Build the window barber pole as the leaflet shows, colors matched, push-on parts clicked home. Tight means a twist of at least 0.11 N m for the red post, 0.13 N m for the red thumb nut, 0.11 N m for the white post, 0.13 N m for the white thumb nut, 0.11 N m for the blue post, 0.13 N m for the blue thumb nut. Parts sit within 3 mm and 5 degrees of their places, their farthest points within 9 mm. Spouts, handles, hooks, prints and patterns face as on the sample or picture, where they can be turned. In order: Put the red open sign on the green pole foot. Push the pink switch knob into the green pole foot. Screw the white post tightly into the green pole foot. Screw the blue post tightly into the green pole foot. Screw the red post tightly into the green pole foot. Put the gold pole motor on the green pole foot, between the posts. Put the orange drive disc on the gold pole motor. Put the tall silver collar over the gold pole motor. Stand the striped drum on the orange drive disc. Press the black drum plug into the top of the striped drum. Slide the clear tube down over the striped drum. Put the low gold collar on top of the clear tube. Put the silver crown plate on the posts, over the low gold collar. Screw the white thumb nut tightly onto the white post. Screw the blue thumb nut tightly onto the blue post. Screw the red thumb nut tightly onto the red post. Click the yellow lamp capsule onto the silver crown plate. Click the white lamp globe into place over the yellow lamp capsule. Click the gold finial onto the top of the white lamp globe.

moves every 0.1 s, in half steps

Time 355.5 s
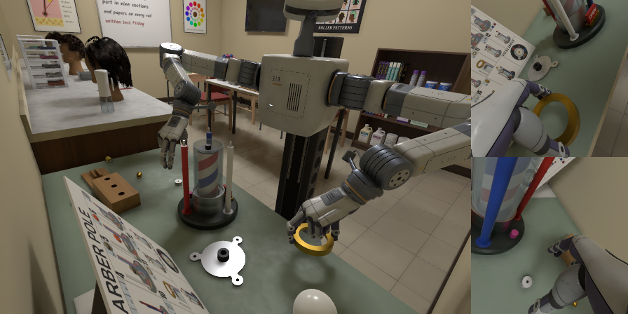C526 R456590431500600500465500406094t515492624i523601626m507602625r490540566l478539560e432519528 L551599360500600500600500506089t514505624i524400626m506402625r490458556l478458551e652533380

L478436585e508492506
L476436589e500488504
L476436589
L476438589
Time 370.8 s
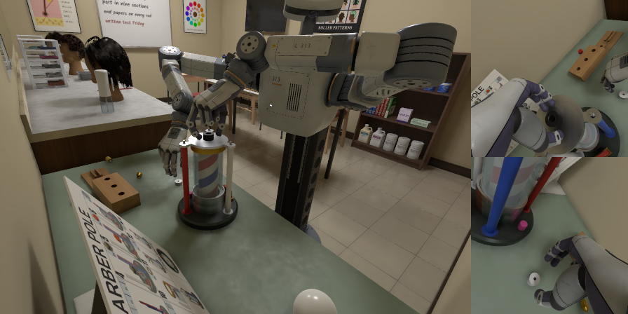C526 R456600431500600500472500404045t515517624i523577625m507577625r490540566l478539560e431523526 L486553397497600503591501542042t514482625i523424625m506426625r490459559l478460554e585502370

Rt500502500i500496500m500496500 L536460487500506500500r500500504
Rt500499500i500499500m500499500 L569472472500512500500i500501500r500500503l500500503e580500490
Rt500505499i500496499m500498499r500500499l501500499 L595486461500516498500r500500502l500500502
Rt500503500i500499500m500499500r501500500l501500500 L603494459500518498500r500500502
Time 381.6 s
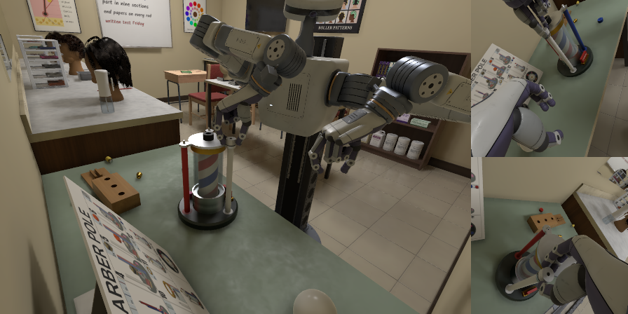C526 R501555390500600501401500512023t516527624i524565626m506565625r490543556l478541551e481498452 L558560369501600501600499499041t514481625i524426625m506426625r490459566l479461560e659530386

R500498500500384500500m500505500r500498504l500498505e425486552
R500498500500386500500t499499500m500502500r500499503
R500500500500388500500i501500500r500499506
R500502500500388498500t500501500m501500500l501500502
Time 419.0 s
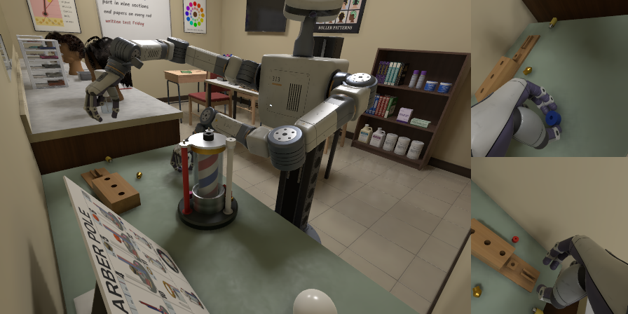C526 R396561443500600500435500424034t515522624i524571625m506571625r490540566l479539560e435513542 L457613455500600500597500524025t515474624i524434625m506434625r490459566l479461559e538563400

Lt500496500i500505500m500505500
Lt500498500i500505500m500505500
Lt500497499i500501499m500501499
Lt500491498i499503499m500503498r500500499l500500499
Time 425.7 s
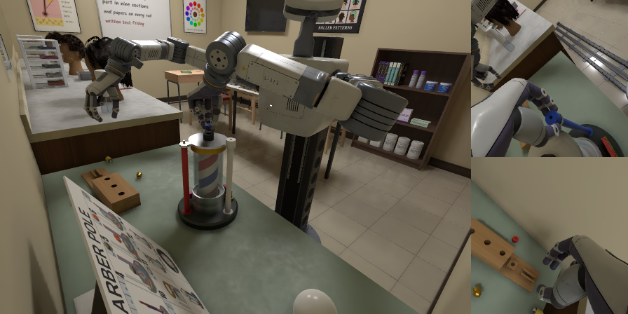C526 R396561443500600500435500424034t515522624i524571625m506571625r490540566l479539560e435513542 L485554414501600500557500418017t516470624i523438626m506438625r490457556l478458551e568529370

L500504500502620500500
L500504500500616500500e410478554
L500504500500606498500e420458556
L500502500500580498500e447454545
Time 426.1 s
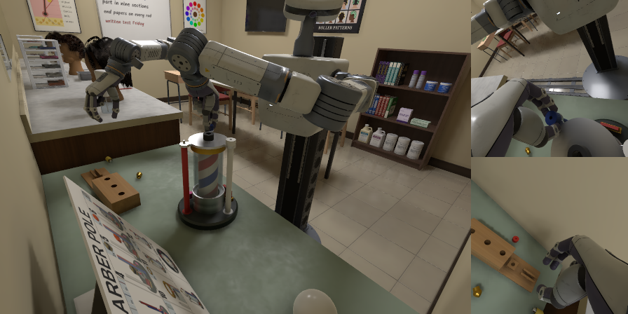C526 R396561443500600500435500424034t515522624i524571625m506571625r490540566l479539560e435513542 L485554414500600501473500404017t515470624i523439626m506438625r490457556l478458551e551526380

L500502500500544498500
hold
hold
hold
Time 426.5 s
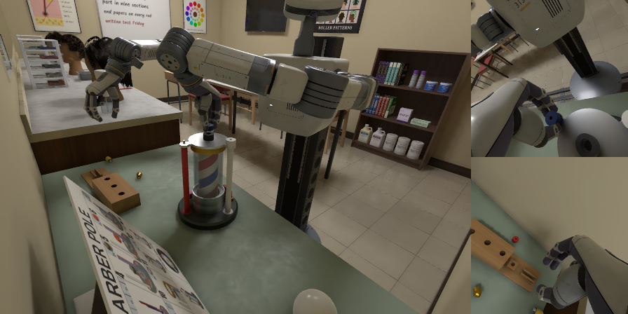C526 R396561443500600500435500424034t515522624i524571625m506571625r490540566l479539560e435513542 L485554414500600501455501411017t515470624i523439625m506439625r490457556l478458551e547522383

L500498500498488500500t500487497i499507498m500505499
L500496500500472500500t500495499i500503499m500502499
L500496500500438500500t500501500i500499500m500499500e553498463
L500496500500408500500t501503500i500497500m500497500
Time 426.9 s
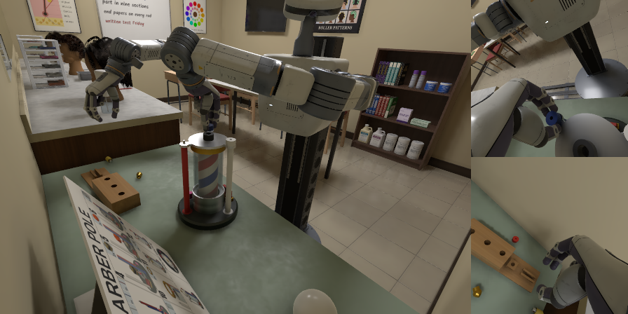C526 R396561443500600500435500424034t515522624i524571625m506571625r490540566l479539560e435513542 L485554414501600501467501406018t515471625i524438626m506438626r490457556l478458551e552522380

L502496498500388500500t501504500i499495500m500495500e596486445
L502498498500386500500t501504500
L500500500500384500500t500501500i500496500m500497500r500501502l500501501
L500500502500386502500r500501504l500501504e587452476
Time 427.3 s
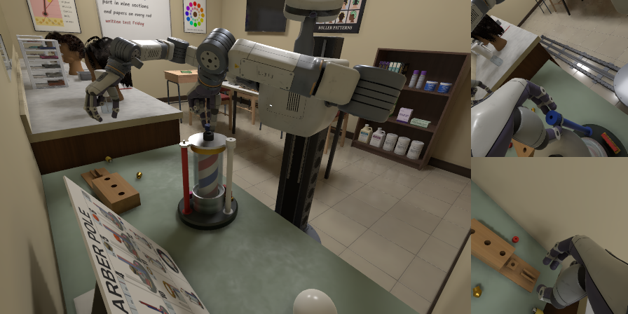C526 R396561443500600500435500424034t515522624i524571625m506571625r490540566l479539560e435513542 L485554414501600500549499413028t516476625i523433626m506433625r490458556l478459551e570519370

L500498502500392502500m500499500l500501503e574426492
L502498502500400502500r500501506l501501505e554410509
L500498500500404500500l500500503
L500498500500408500500r500501505l500500503
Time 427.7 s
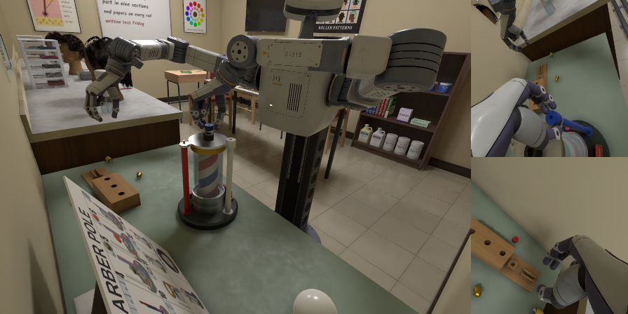C526 R396561443500600500435500424034t515522624i524571625m506571625r490540566l479539560e435513542 L485554414501600500595499468028t516475625i524432626m506432626r490459563l478460556e582503371

L498500500500408500500r500500502l500500502e497412542
L500500502500406500500r500500502
L500500502500404500500
L498500502500398500500l501500501e446432567
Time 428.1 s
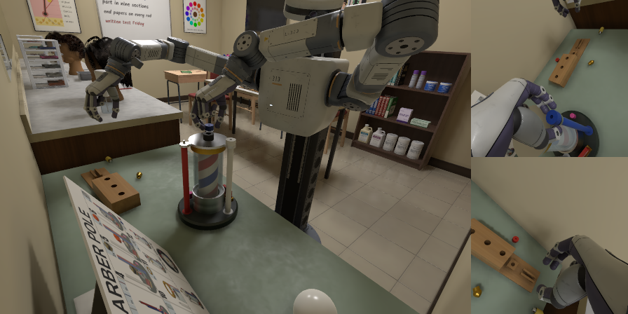C526 R396561443500600500435500424034t515522624i524571625m506571625r490540566l479539560e435513542 L485554414501600501595499532028t516475625i524432626m506432626r490460566l478460558e579487380

L498500500500392500500
L498498500500386500500e422450584
L498500500500384500500l500501501
L500500500500384498500e416480582
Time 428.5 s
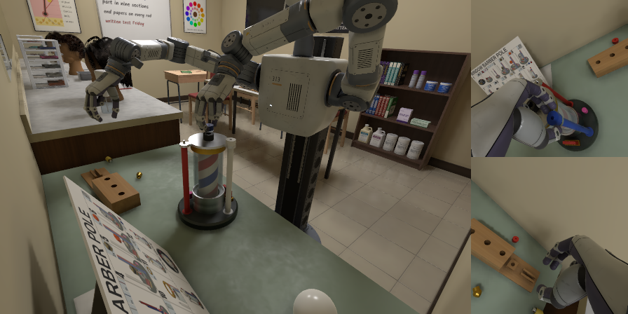C526 R396561443500600500435500424034t515522624i524571625m506571625r490540566l479539560e435513542 L485553414499600501546500589028t516475625i524432626m506432626r490460566l479460559e564477396

L500502502500384498500e414510560
L498500504500384498500e415554522
L500502504500386498500e416594488
L500502500502402498500e435598478
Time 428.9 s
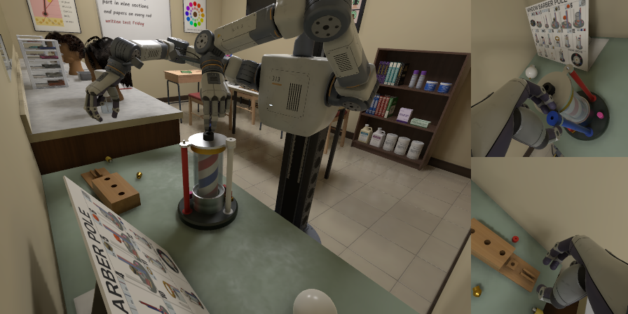C526 R396561443500600500435500424034t515522624i524571625m506571625r490540566l479539560e435513542 L484553414499600500468500595028t516475625i524432626m506432626r490460566l479461560e548485402

L502502498502424498500e454572489
L502502500502456498500
L502500502500482498500
hold
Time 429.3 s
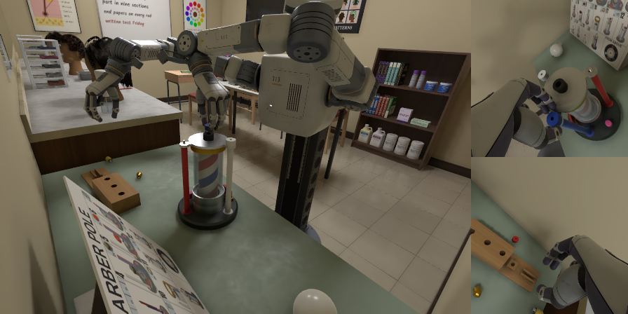C526 R396561443500600500435500424034t515522624i524571625m506571625r490540566l479539560e435513542 L485553414500600500436500577028t516475625i524432626m506432626r490460566l479461560e542494401

hold
hold
L500502500502506500500t499494500i500506500m500505500
L500504502500514500500
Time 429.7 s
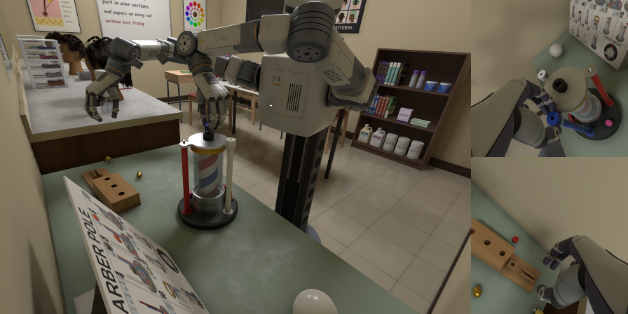C526 R396561443500600500435500424034t515522624i524571625m506571625r490540566l479539560e435513542 L485554414501600501438500579023t515473625i524434626m506434626r490460566l479461560e542494400

L500502502500522500500i500506500m500505500
L500500500500530500500t500500499i500506500m500506500
L500500498500550500500i500502500m500503500
L500500500500572502500t500492498i499504498m500502498r500500499l500500499e539470481
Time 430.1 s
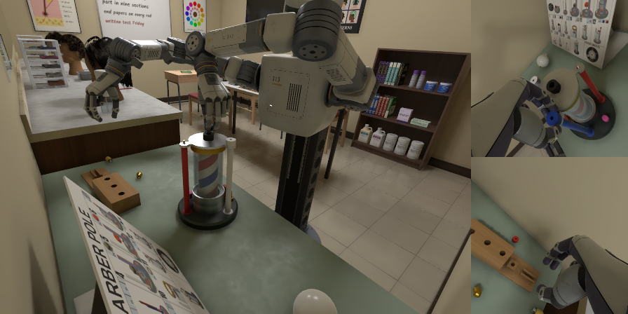C526 R396561443500600500435500424034t515522624i524571625m506571625r490540566l479539560e435513542 L485554414501600500457500590020t515473624i524438626m506438626r490460566l479461560e545493398

L500500502502594502500t501484496i499506497m500503497r500500497l501500497e557458476
L500500502502608500500t501485497i499506498
L500500500500614500500t501488497m500505498r500500497l501499497
L500498498500614502500t501487497i499508498m500507498r500500497l501500497
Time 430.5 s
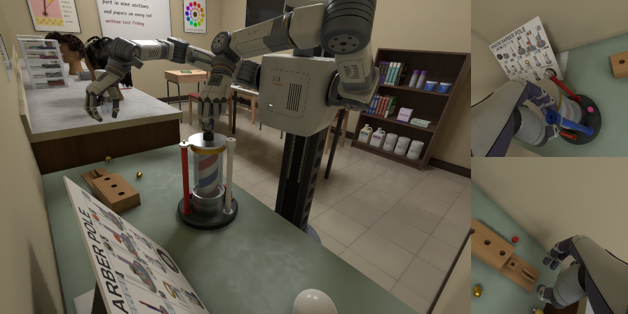C526 R396561443500600500435500424034t515522624i524571625m506571625r490540566l479539560e435513542 L485554414501600500536499593018t515469624i524437626m506437625r490460563l479461556e557489390

L500498498500616502500l500500498
L500500500500614500500t501486496r500500497l500500498
L500500500500612500500t502484495i498509497m500507497r500500497l500500498
L500500500502612500500l500499498e569556448
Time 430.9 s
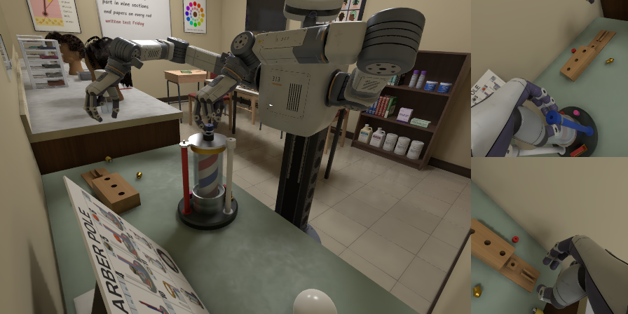C526 R396561443500600500435500424034t515522624i524571625m506571625r490540566l479539560e435513542 L485554414501600500592499539017t515470624i524438626m506438625r490460559l479461553e573498376

L500500500502606502500t502484495r500499498l500499498
L500498500500600502500
L500500500500596502500e515560476
L500500500500594500500r499499499l500499499e496552486
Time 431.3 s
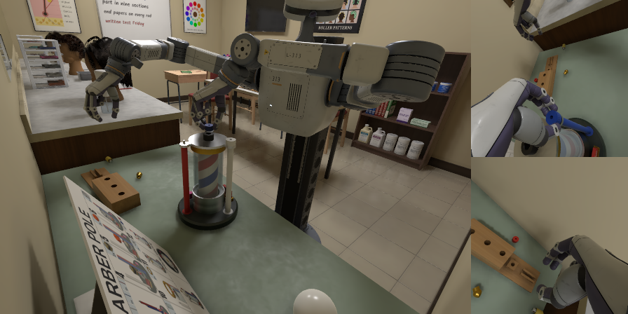C526 R396561443500600500435500424034t515522624i524571625m506571625r490540566l479539560e435513542 L485554414500600500596500471017t515470624i524437626m506438625r490459558l479460552e581509369

L500500500500594500500
L500500502500600500500
L500500500500608500500r500499499e438554510
L500500500500612500500
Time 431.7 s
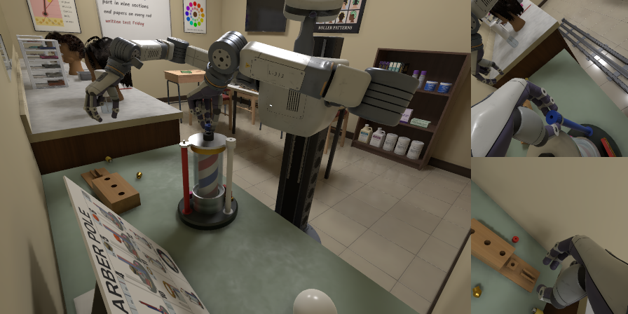C526 R396561443500600500435500424034t515522624i524571625m506571625r490540566l479539560e435513542 L485554414501600500554500416017t515469624i524437626m506437625r490458556l478459551e573521369

L500500502500616500500
L500500502500616502500e407514545
L502500502500612502500
L502498502500594500500e421488552
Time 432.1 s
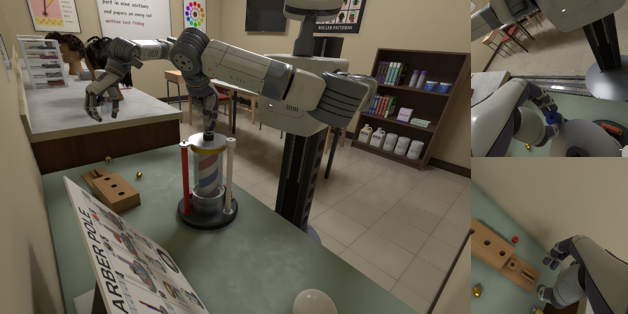C526 R396561443500600500435500424034t515522624i524571625m506571625r490540566l479539560e435513542 L485554414500600501478501402017t515470624i524438625m506438625r490458556l478459551e555525377

L500498502500570498500e443474544
L502498500498540500500
hold
hold
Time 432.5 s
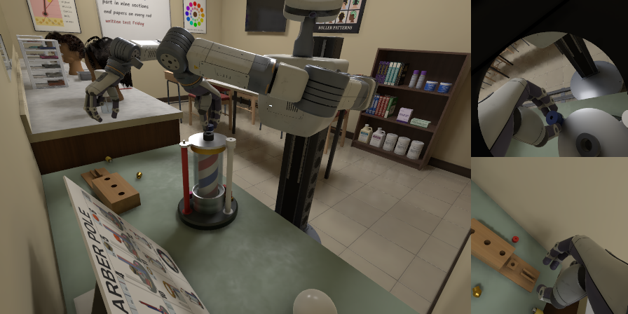C526 R396561443500600500435500424034t515522624i524571625m506571625r490540566l479539560e435513542 L484554414500600501455501411017t515470624i524438625m506438625r490458556l478459551e548522383

hold
L502498500498488500500t501487496i499507498m500505498
L500500500498472500500t500495499i500503499m500502499
L500500500498438500500t500501500i500499500m500499500e547494465
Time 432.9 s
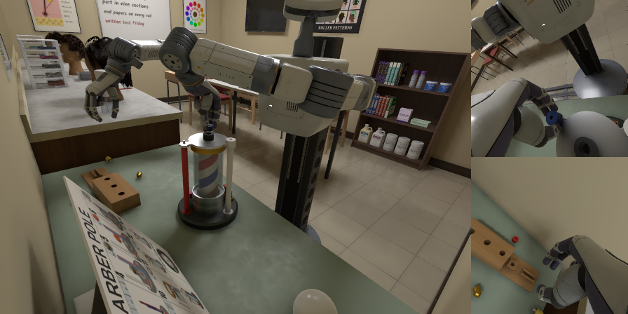C526 R396561443500600500435500424034t515522624i524571625m506571625r490540566l479539560e435513542 L484554414500600500467501406018t515471625i524438625m507437625r490458556l478459551e549522382

L500500498498408500500t501503500i500497500m500497500
L502498498500390500500t501505500i499495500m500495500e598486445
L502500498502384500500i499494500m500495500r500502503l501502502
L500500500500384500500t500502500i500496500r500502506l501502505e601466463
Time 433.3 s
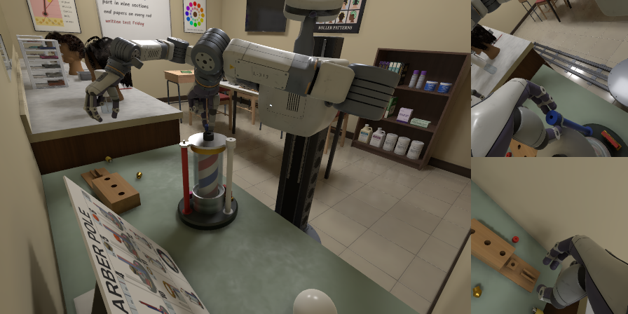C526 R396561443500600500435500424034t515522624i524571625m506571625r490540566l479539560e435513542 L485554414501600500540500409029t515475625i523432626m507432625r490459558l479460552e566519372

L500500500500384502500r500500505l501502505
L500498502500394502500r500500503e572428494
L500498502500402502500i500501500r500500502l500500502e554412511
L500498500500408502500r500500502l500500502
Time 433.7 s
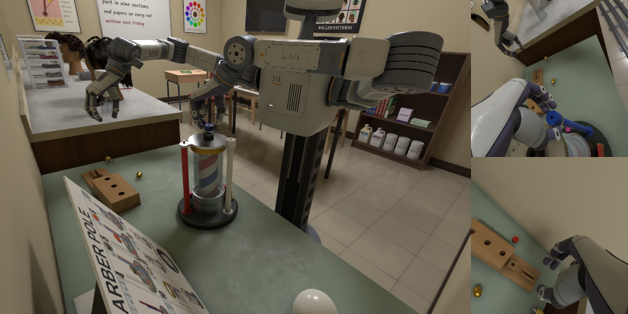C526 R396561443500600500435500424034t515522624i524571625m506571625r490540566l479539560e435513542 L485554414501600500591499459029t515475624i524431626m507431625r490459563l479461557e580506370

L500500500500410500500r500500502e517406536
L500500500500412500500r500500502l500500502
L500500502500410500500r500500502
L500500502500406500500e466424559
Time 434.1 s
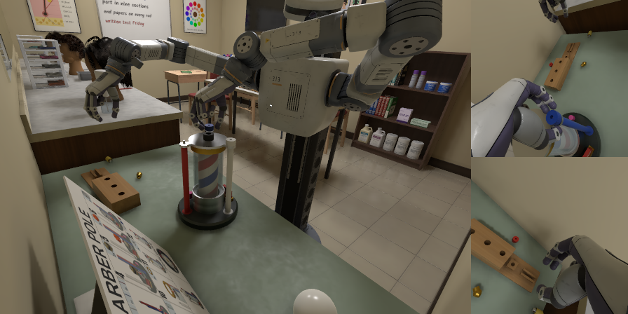C526 R396561443500600500435500424034t515522624i524571625m506571625r490540566l479539560e435513542 L485554414501600500598499520029t515475624i524432625m507431625r490459565l478461559e581488379

L498500500500400500500
L498500500500394500500e436438578
L498500500500386500500
L498498502500384500500e418464588
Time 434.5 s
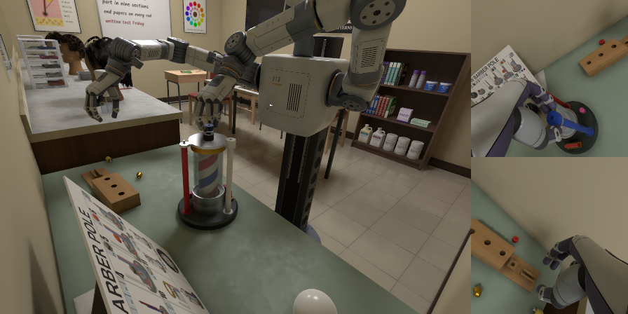C526 R396561443500600500435500424034t515522624i524571625m506571625r490540566l479539560e435513542 L485554413500600501558499582029t515475624i524432625m507431625r490459566l478461559e569476393

L498500502500384500500
L500500502500386498500e416512558
L500502502500386498500e416556516
L500502502502384498500e416592484
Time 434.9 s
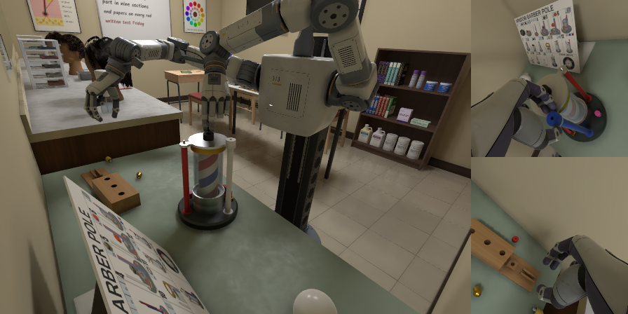C526 R396561443500600500435500424034t515522624i524571625m506571625r490540566l479539560e435513542 L485554414499600500481500598029t515475624i524432625m507431625r490459566l478461559e553478404

L500504500502398498500e429600474
L500504500502420498500e451582481
L502502502500448498500
hold
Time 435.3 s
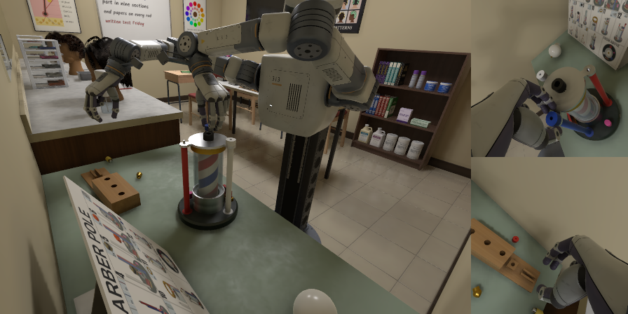C526 R396561443500600500435500424034t515522624i524571625m506571625r490540566l479539560e435513542 L485554414500600500437500578029t515475624i524432625m507431625r490459566l478461559e542493401

L502500502500494500500
hold
hold
L498500498502508500500t500495500i500505500m500505500
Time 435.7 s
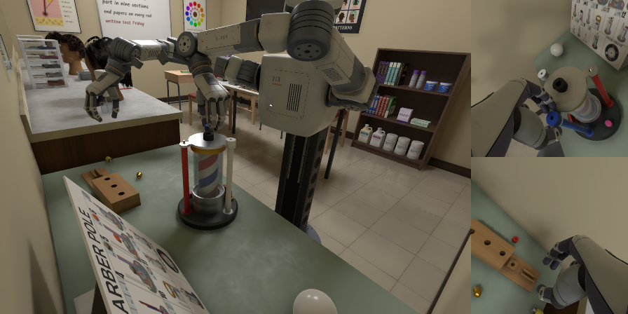C526 R396561443500600500435500424034t515522624i524571625m506571625r490540566l479539560e435513542 L485554414500600500436500577029t515475624i524432626m507431625r490459566l478461559e542493401

L498500500502514500500
L500500500500522500500t500495500i500506500m500505500e504510484
L500500500500530500500t499500500i500506500m500505500e507518478
L500502500500550500500i500501500m500505500
